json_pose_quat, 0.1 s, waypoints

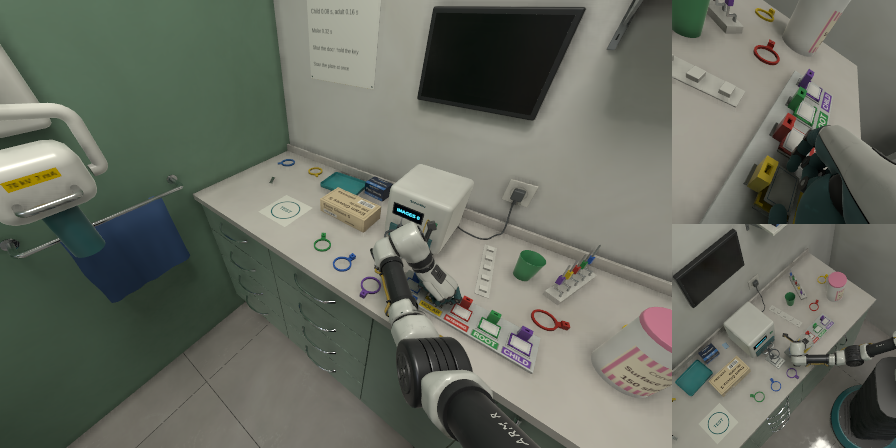R 525 -302 23, 12 -7 -99, -64 -77 -2, 22, tips 17 21 107, 17 72 108, 7 45 67, -10 41 59, -22 40 54. Base. Camera 78 -5 669, 77 -2 -64, -3 -100 0
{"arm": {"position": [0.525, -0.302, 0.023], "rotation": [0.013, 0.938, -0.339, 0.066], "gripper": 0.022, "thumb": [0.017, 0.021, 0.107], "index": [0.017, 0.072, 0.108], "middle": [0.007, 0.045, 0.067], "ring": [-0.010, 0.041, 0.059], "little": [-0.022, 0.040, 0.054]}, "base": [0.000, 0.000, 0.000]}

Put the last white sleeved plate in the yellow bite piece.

{"arm": {"rotation": [0.013, 0.939, -0.336, 0.064], "gripper": 0.007, "thumb": [0.017, 0.024, 0.106], "index": [0.017, 0.067, 0.107], "middle": [0.007, 0.045, 0.066], "ring": [-0.010, 0.040, 0.060], "little": [-0.021, 0.041, 0.054]}}
